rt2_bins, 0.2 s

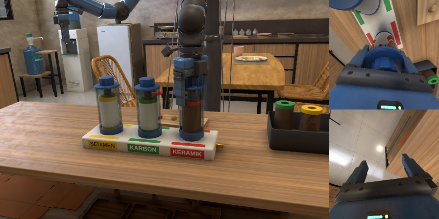R 620 -150 294, 0 0 -100, 0 100 0, 94. L 354 695 165, 1 0 -100, -95 -31 -1, 78. Base. Camera 733 1419 409, -35 -88 -32, -92 39 -4

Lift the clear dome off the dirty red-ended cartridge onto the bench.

0 128 128 128 128 128 128 0 128 128 128 127 128 211 69 128 128 128
